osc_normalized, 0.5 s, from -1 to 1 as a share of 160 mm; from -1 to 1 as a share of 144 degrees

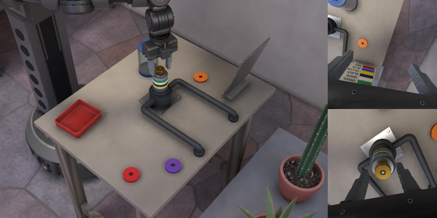R 613 -35 158, 0 0 -100, 38 93 0, 54. L 591 251 326, 0 0 -100, 0 100 0, 110. Base. Camera 1276 -863 1119, -41 53 -74, 79 62 0

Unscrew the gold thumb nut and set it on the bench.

[-0.004, 0.000, 0.001, 0.000, 0.000, 0.000, 0.90, 0.000, 0.000, 0.000, 0.000, 0.000, 0.000, -1.00, 0.000, 0.000, 0.000]
